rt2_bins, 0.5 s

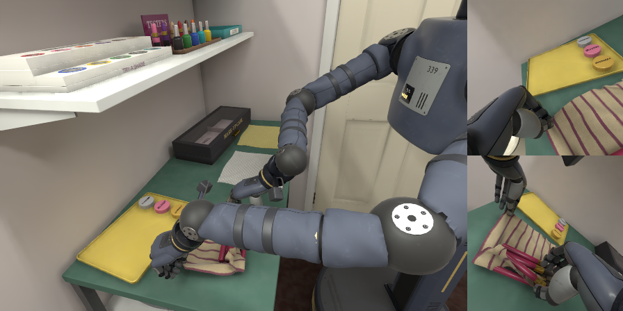R 550 114 528, 5 -1 -100, 97 -23 5, 34, tips 15 22 124, 21 71 125, 4 71 125, -13 72 121, -28 74 109. L 707 235 507, -9 -20 -98, -99 9 7, 0, tips 17 -40 125, 17 -51 125, 4 -48 126, -13 -47 122, -28 -49 109. Base. Camera 524 623 1021, 8 -86 -50, -100 -6 -6

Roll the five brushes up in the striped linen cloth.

0 130 124 113 128 129 121 189 128 133 128 128 124 128 128 125 128 128 125 128 128 124 128 128 128 128 128 128 128 255 128 128 128 128 128 128 128 128 128 128 128 128 128 128 128 128 128 128
